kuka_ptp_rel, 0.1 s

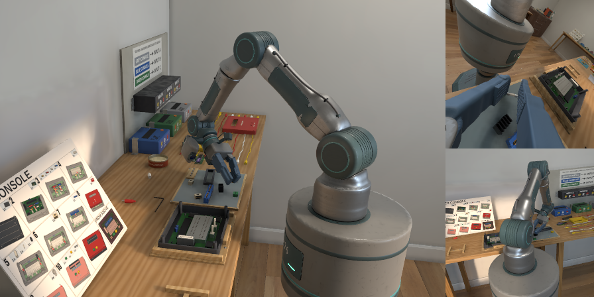R joints 56 50 98 15 92 -6, 285 -268 62, -26 84 -48, 89 40 22, 19. Torso joints 130. Base. Camera 606 1015 660, -21 -91 -35, -98 21 4

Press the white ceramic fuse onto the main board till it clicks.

PTP_REL {A1 -2.00, A2 -0.35, A3 0.18, A4 -2.01, A5 -0.27, A6 -1.25}
GRIP(16.6)
